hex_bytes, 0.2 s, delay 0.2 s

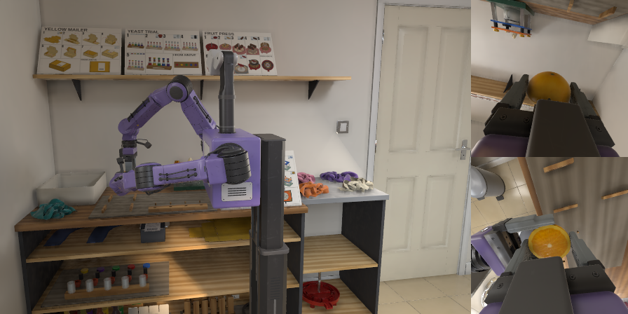R -489 360 1618, 0 100 0, -10 0 99, 77. L -490 365 1621, -9 0 100, -100 0 -9, 81. Base. Camera 1417, 0 17 98, 100 0 0

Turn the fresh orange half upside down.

8017FC8067F97ED7FE0078008008008008008002F2800800800
